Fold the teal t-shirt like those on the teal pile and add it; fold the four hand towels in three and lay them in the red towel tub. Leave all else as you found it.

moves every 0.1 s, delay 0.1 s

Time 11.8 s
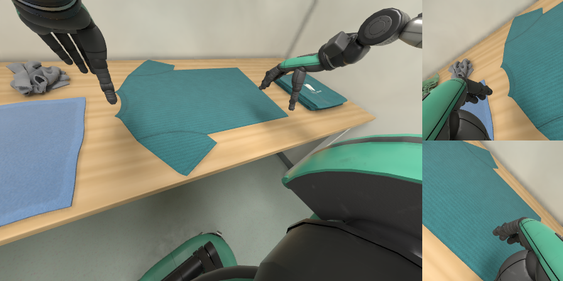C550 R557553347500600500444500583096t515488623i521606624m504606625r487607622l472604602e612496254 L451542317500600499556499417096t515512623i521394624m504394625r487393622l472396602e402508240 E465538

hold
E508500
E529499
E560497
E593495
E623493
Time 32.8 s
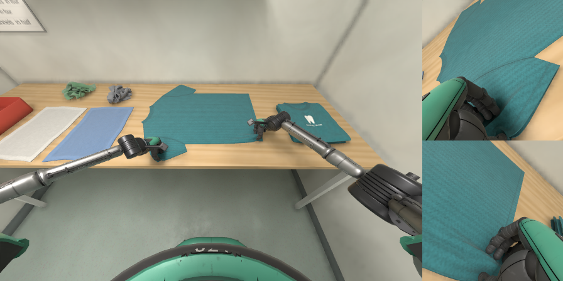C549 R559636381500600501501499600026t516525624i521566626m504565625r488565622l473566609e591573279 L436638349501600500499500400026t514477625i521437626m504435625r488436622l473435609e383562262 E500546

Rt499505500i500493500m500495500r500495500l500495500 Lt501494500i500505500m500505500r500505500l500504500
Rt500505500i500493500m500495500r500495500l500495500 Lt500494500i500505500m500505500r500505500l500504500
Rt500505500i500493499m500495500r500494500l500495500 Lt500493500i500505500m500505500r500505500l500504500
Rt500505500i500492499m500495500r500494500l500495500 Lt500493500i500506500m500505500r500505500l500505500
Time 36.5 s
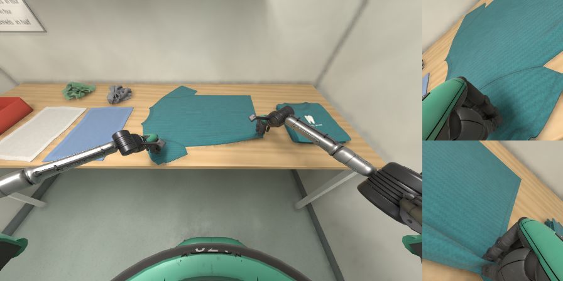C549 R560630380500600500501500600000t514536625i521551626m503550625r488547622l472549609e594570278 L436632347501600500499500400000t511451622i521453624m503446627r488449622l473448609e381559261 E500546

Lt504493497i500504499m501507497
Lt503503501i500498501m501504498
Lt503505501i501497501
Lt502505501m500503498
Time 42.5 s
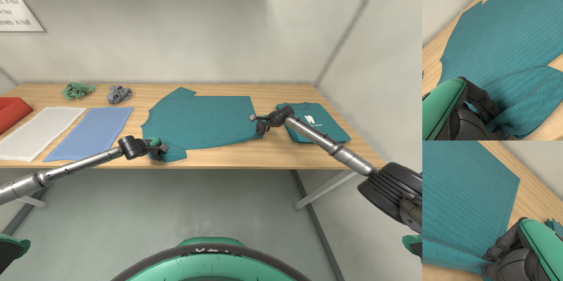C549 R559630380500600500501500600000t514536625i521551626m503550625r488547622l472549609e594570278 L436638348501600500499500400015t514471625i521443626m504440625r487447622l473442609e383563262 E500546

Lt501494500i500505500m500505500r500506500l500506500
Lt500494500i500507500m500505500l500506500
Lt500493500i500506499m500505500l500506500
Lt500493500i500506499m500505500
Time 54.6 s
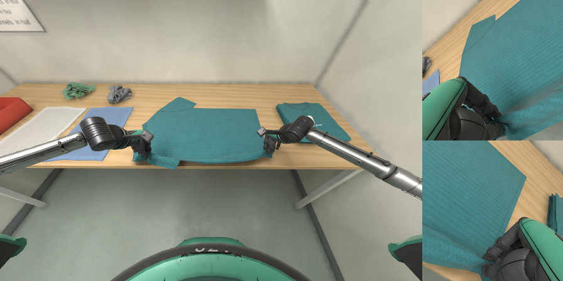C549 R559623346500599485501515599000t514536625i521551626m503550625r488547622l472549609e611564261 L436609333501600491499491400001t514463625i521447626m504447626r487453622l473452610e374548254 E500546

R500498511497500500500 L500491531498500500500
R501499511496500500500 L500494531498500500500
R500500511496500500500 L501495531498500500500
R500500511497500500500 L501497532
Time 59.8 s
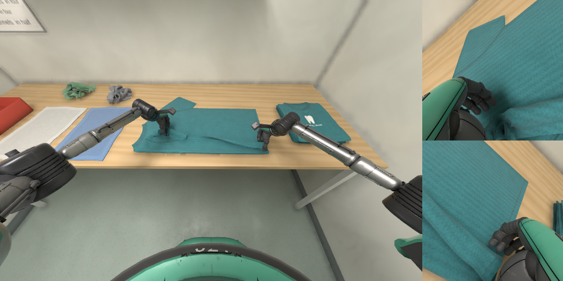C549 R560631362500599488501512599056t515511625i521582625m504582625r488582622l473584609e602569270 L437632385500600493499493400055t515488624i521418625m504418626r488417621l472415610e407565287 E500546

R500496499503500500500 L500495500502500499500
R500495500503500500500 L500495500502500500500
R500495500503500500500 L500496499502500500500
R500495499503500500500 L500496499502500500500
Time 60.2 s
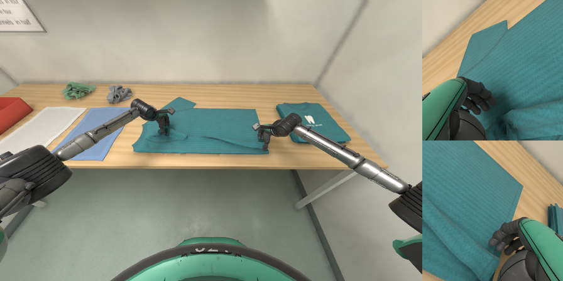C549 R560629362500600494501506600056t515511625i521582625m504582625r488582622l473584609e604569268 L438630385501600496499496400055t515488624i521418625m504418626r488417621l472415610e405564286 E500546

R500495499503500500500 L500496500502500500500
R500496499503500500500 L500496500502500500500
R500497500503500500500 L500497499502500500500
R500498500 L499498499
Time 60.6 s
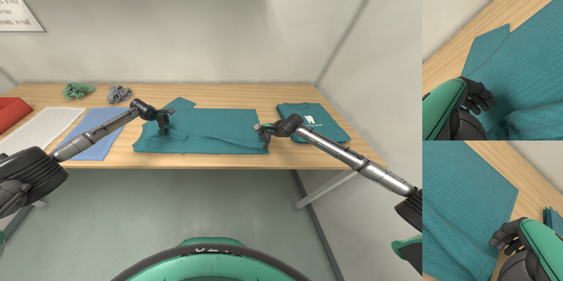C549 R560627362500600498501502600056t515511625i521582625m504582625r488582622l473584609e605569266 L438629385501600499499499400055t515488624i521418625m504418626r488417621l472415610e404564285 E500546

hold
L500499500
R500499500
hold
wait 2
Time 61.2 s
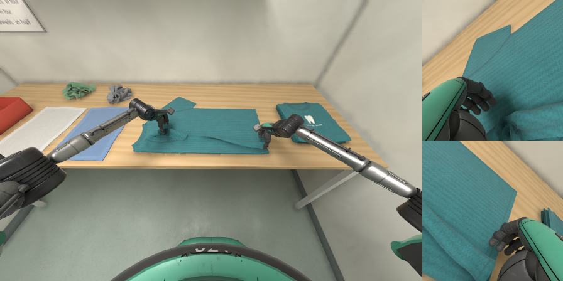C549 R560626362500600500501500600056t515511625i521582625m504582625r488582622l473584609e606569266 L437628385501600500499500400055t515488624i521418625m504418626r488417621l472415610e403564284 E500546

R498500499502500500500 L503500498502500500500
R496500499505500500500 L505500495505500500500
R494500499508500500500 L508500492508500500500
R493500499510500500500 L509500490510500500500
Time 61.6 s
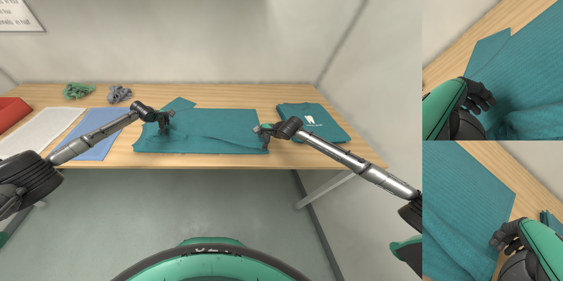C549 R559627362500600504501496600056t515511625i521582625m504582625r488582622l473584609e606569265 L439628384501600505499505400055t515488624i521418625m504418626r488417621l472415610e402565283 E500546

R493501499512500500500 L510501490511500500500
R493502499512500500500 L509502491512500500500
R494504499510499500500 L507505493511500500500
R495506500508499500500 L504508495508500500500e497507491
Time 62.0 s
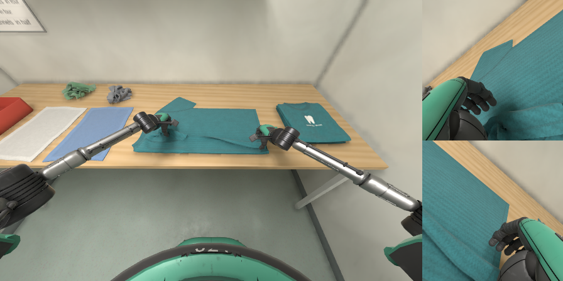C549 R555627362500598522501478598056t515511625i521582625m504582625r488582622l473584609e606572260 L443629381501597523499523403055t515488624i521418625m504418626r488417621l472415610e398570276 E500546

R497509500 L502511497
R498511500 L502513498
R499509500 L502512499
R500507500 L500508500
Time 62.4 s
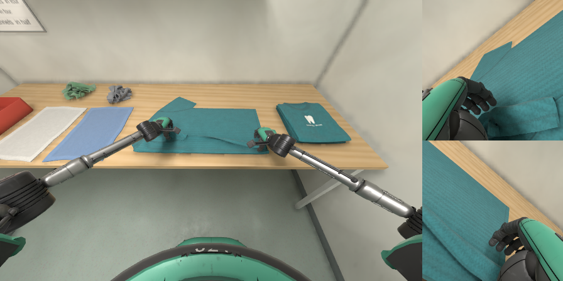C549 R555631363500597526500474597056t515511625i521582625m504582625r488582622l473584609e606574259 L444633380501597526499526403055t515488624i521418625m504418626r488417621l472415610e398572274 E500546

R500504500 L499504500
hold
hold
hold
R500500502 L500499503
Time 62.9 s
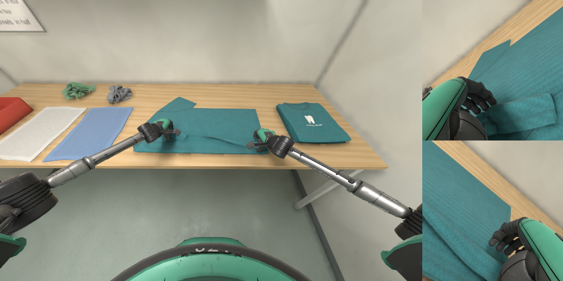C549 R554632363500597525500475597056t515511625i521582625m504582625r488582622l473584609e605575259 L444635380501597526499526403055t515488624i521418625m504418626r488417621l472415610e399572274 E500546

R500500504 L500499506
R500500507 L501500510
R501500509 L500500512
R500500509 L500500513
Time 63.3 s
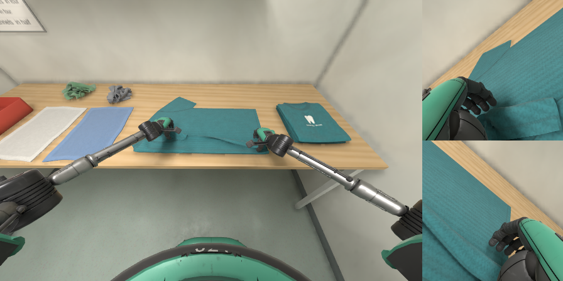C549 R555632365500597525500475597056t515511625i521582625m504582625r488582622l473584609e604576260 L444635384501597526499526403055t515488624i521418625m504418626r488417621l472415610e401572277 E500546

R500500509 L500500513
R500500509 L500499514
R500500510 L500499514
R500500510 L500499514
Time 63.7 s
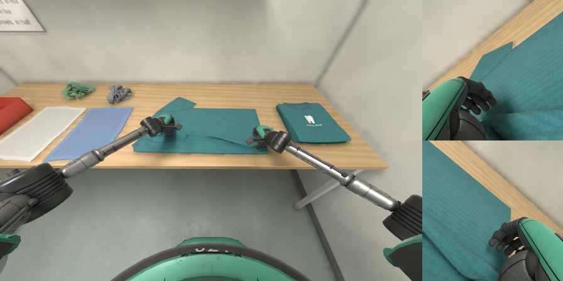C549 R555632369500597525500475597056t515511625i521582625m504582625r488582622l473584609e601576263 L444635390501597525499525403055t515488624i521418625m504418626r488417621l472415610e405572281 E500546

R500500510 L500499514
R500500509 L500500513
R500500509e496498507 L500500513
R500500507e497498506 L500500511
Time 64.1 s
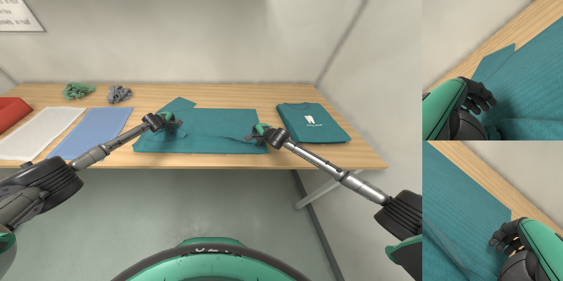C549 R555633373500597525500475597056t515511625i521582625m504582625r488582622l473584609e600576265 L444635395501597526499526403055t515488624i521418625m504418626r488417621l472415610e409571284 E500546

R500499506e498499504 L500499508
Re499500502
L500500501
hold
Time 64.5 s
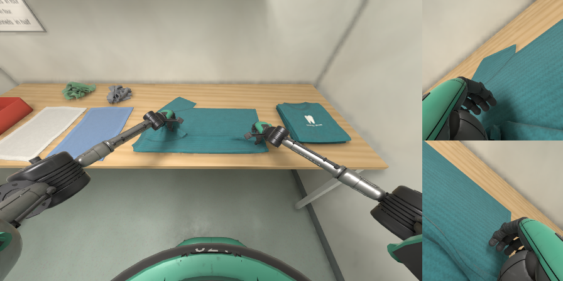C549 R555633375500597525500475597056t515511625i521582625m504582625r488582622l473584609e599576267 L444635397501597526499526403055t515488624i521418625m504418626r488417621l472415610e412570286 E500546

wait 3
R501500502 L500500503
R501499505 L501499508
R502498508 L502499513
R503498510t500501500 L503499517
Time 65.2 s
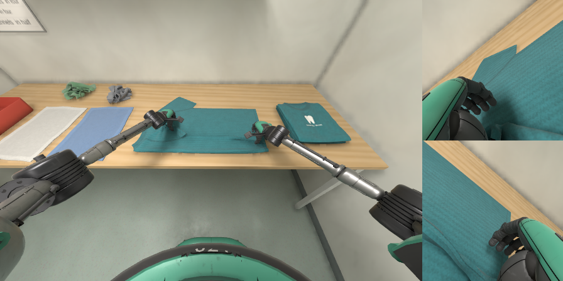C549 R555632376500597525500475597056t515511625i521582625m504582625r488582622l473584609e599576268 L445635400501597526499526403055t515488624i521418625m504418626r488417621l472415610e414570287 E500546

R504498512 L503499518
R504498512 L503498518
R504498512 L504499518
R504498512 L504499518
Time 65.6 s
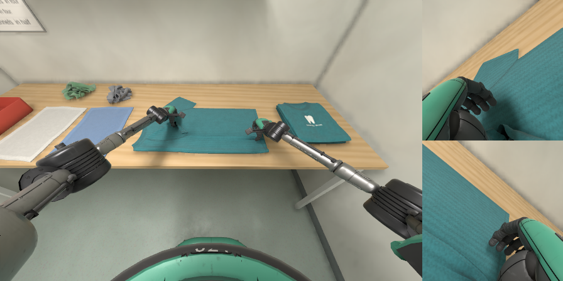C549 R557632381500597525500475597055t515512625i521582625m504582625r488582622l473584609e597575270 L446635407501597526499526403055t515488624i521418625m504418626r488417621l472415610e423567293 E500546

R504499511 L504498515
R505498511 L502499508e540485511
R503499508 Le521492504
hold
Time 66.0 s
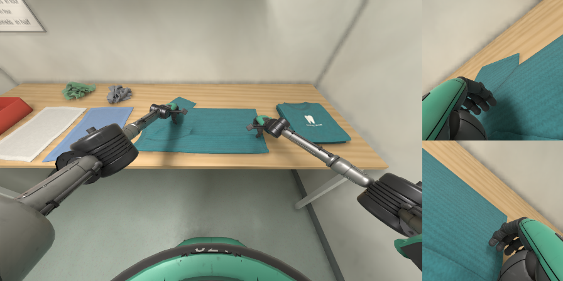C549 R558631386500597525500475597055t515512625i521582625m504582625r488582622l473584609e594574273 L447634412501597526499526403055t515488624i521418625m504418626r488417621l472415610e440561299 E500546

hold
R500499499
Ri500499500r500499500 Lt500498500i500501500m500501499l500499500
R501497500t500505500i500495500m500495500r500495500l500496500 L501497500499500500500t500494500i500505500m500505499r500505500l500503499e494501499
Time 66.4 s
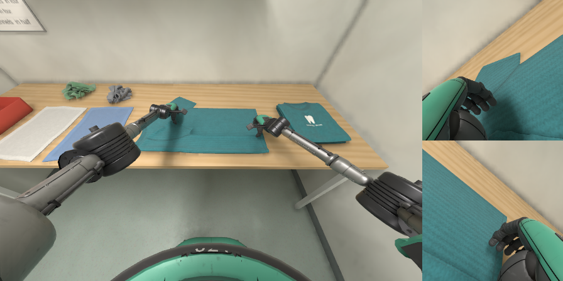C549 R558631386500597525500475597055t515512625i521582625m504582625r488582622l473584609e594574274 L447634412501597526499526403055t515488624i521418625m504418626r488417621l472415610e442560299 E500546

R501494500498501500500 L500494499498500500500t500495500e484502498
R501488497496501500500i500495500r500496500l500496500 L497488497496499500500t500496500i500501500m500501500r500506500l500507500e470501497
R501484494493500500500t500507499i500496500 L495482492493499500500t500492499i500503500m500501500r500505500l500506500e462499496
R503484486491500501500t500501500i500499500 L493481486490500500500t500499500i500501500
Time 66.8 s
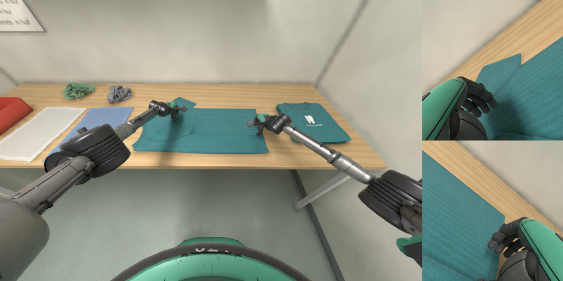C549 R559628385501598522501478598045t515516625i521577625m504577625r488577622l473580609e595573275 L446631411500598522500522402046t515483624i521422625m504422625r488423621l472421609e436561298 E500546

R506486477490500501500t500506499i500497500m500498500 L492483482489500500500t500496499i500504500m500502500r500504500l500504500
R507490470490500500500t500498500i500501500m500499500 L493487479490500500500t500503500i500500501r500498500l500498500
R507493467491500500500 L493490479492500500500i500499500l500497500
R506495468493500500500m500501500 L493493481493500500500i500499500
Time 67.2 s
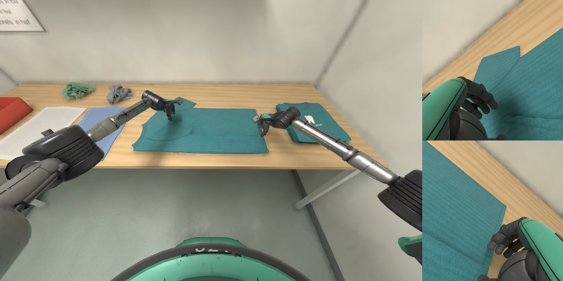C549 R561623375500600508501492600040t515520624i521575625m504576625r488577622l473579609e601569272 L443625403500600508500508400041t515480624i521424626m504424625r488425621l472423609e421560296 E500546

R506497472495500500500e517490486 L494494483494500500500
R504498479496500500500 L497495487496501499500
R503499485497500500500 L498497492
R501499492 L498499496499500500500
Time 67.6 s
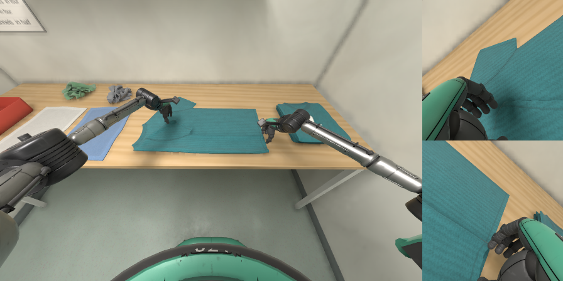C549 R563622363500600501501499600044t515518624i521576625m504577625r488577622l473579609e608565266 L441623396500600501500501400043t515482624i521424625m504424625r488423621l472421609e413560293 E500546

L499499498
hold
R500500500
hold
B501500500
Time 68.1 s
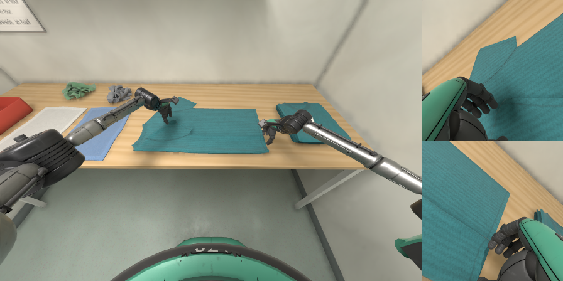C549 R563622363500600501501499600044t515518624i521576625m504577625r488577622l473579609e609565265 L441622396500600500500500400043t515482624i521424625m504424625r488423621l472421609e412559292 E500546

B504500500
B509500500
B515500500
R500501502499500500500 B520500500
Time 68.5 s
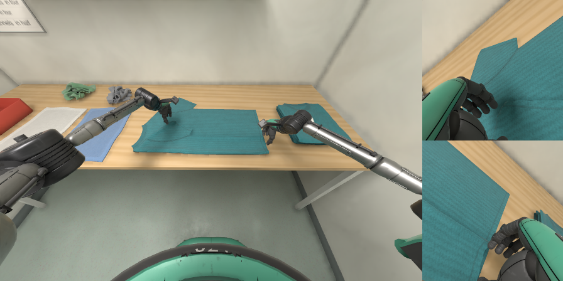C549 R563622363500600501501499600044t515518624i521576625m504577625r488577622l473579609e609565265 L441622396500600501500501400043t515482624i521424625m504424625r488423621l472421609e412560293 E500546

B524500500
B528500500
B531500500
B534500501
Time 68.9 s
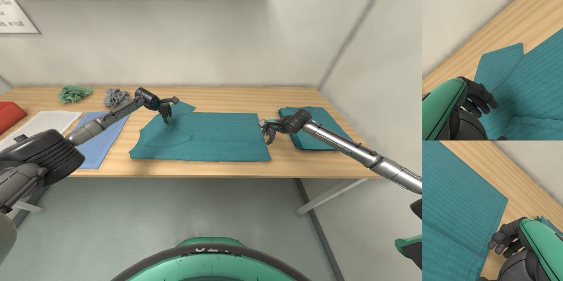C549 R563622363500600500501500600044t515518624i521576625m504577625r488577622l473579609e608565264 L441622396500600500500500400043t515482624i521424625m504424625r488423621l472421609e412560291 E500546

B537500501
B539500500
B540500500
B541500500
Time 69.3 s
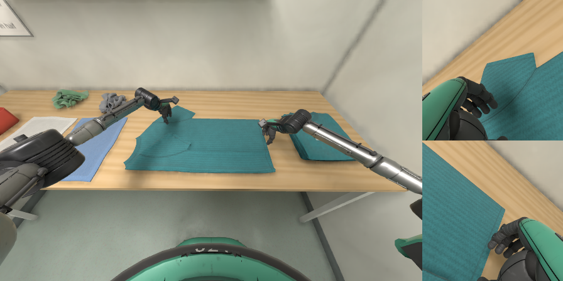C549 R563622363500600500501500600044t515518624i521576625m504577625r488577622l473579609e608564264 L441622396500600500500500400043t515482624i521424625m504424625r488423621l472421609e412559290 E500546

B541500500
B541500500
B540501501
B538501501
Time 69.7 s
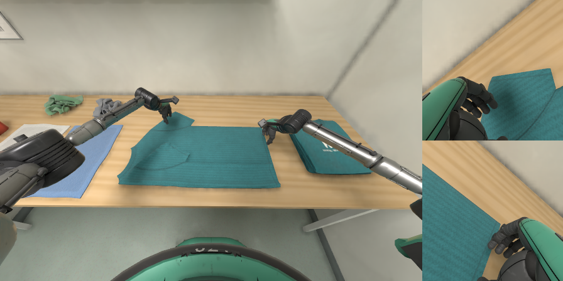C549 R563622363500600500501500600044t515518624i521576625m504577625r488577622l473579609e608564263 L441622396500600500500500400043t515482624i521424625m504424625r488423621l472421609e412559290 E500546

L500500500 B536500500
R500499499 B533500500
B530500500
B526500500
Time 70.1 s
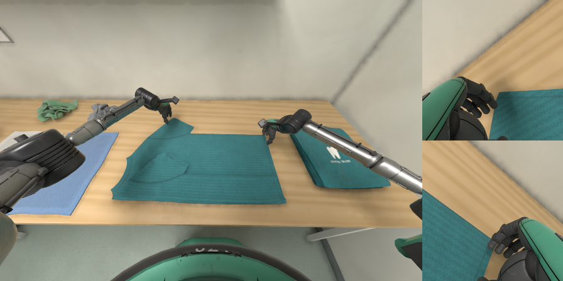C549 R563622362500600500501500600044t515518624i521576625m504577625r488577622l473579609e608564264 L441623396500600500500500400043t515482624i521424625m504424625r488423621l472421609e412559291 E500546

B522500500
B518500500
B514500500
B509500500
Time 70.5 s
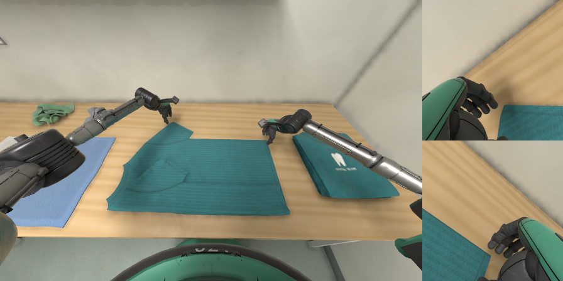C549 R563622363500600500501500600044t515518624i521576625m504577625r488577622l473579609e609564264 L441623396500600500500500400043t515482624i521424625m504424625r488423621l472421609e412559291 E500546

hold
hold
B497500500
B492500500
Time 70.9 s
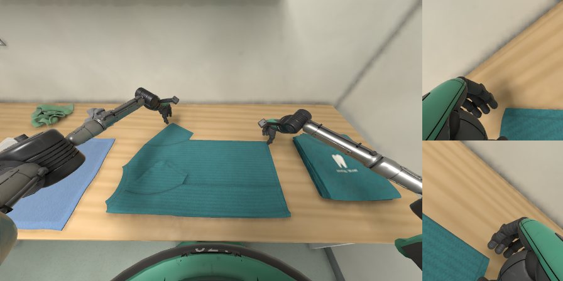C549 R563622363500600500501500600044t515518624i521576625m504577625r488577622l473579609e609565266 L441622396500600500500500400043t515482624i521424625m504424625r488423621l472421609e412560293 E500546

B490500500
hold
hold
hold
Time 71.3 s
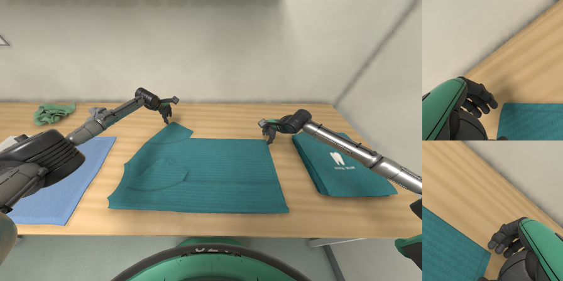C549 R563621363500600501501499600044t515518624i521576625m504577625r488577622l473579609e609565267 L441622396500600501500501400043t515482624i521424625m504424625r488423621l472421609e412560294 E500546

hold
hold
hold
hold
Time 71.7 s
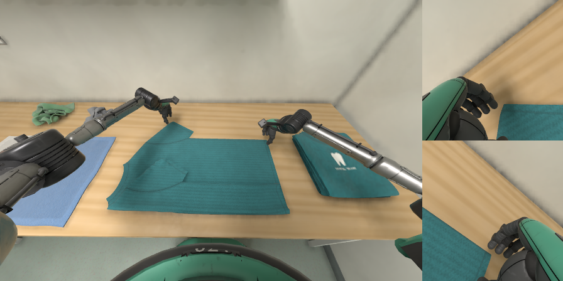C549 R563622363500600500501500600044t515518624i521576625m504577625r488577622l473579609e608564265 L441623396500600500500500400043t515482624i521424625m504424625r488423621l472421609e412560292 E500546

hold
hold
hold
hold
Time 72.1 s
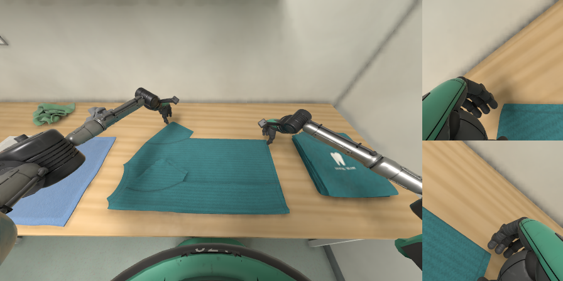C549 R563622363500600500501500600044t515518624i521576625m504577625r488577622l473579609e608564265 L441623396500600500500500400043t515482624i521424625m504424625r488423621l472421609e412560292 E500546

hold
hold
hold
hold
B498500500
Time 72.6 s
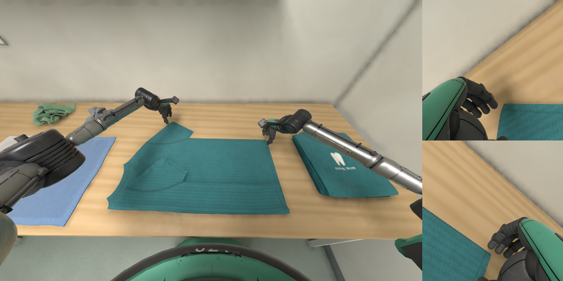C549 R563622363500600500501500600044t515518624i521576625m504577625r488577622l473579609e608565266 L441622396500600500500500400043t515482624i521424625m504424625r488423621l472421609e412560293 E500546

B496500500
B495500500
B495500500
B501500500 E500502
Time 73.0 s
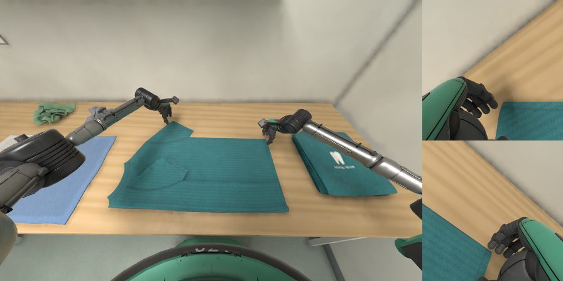C549 R563622363500600500501500600044t515518624i521576625m504577625r488577622l473579609e608565266 L441622396500600500500500400043t515482624i521424625m504424625r488423621l472421609e412560293 E500546

E500515
E500536
E500549
E500543
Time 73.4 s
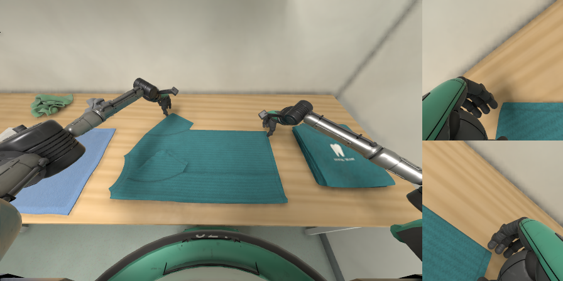C554 R563621363500600500501500600044t515518624i521576625m504577625r488577622l473579609e608563266 L441622397500600500500500400043t515482624i521424625m504424625r488423621l472421609e412558293 E500550

hold
hold
hold
hold
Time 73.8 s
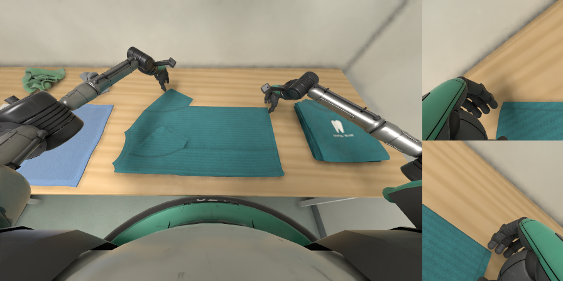C560 R563618366500600500501500600044t515518624i521576625m504577625r488577622l473579609e608561269 L441619399500600500500500400043t515482624i521424625m504424625r488423621l472421609e412556296 E500557

hold
hold
R500502500t500498500i500501500m500501500r500501500l500501500 L500501500t500502500i500499500m500499500r500499500l500499500
R500505501i500502500m500502500r500502500l500502500 L500505501t500503500i500498500m500498500r500498500l500498500
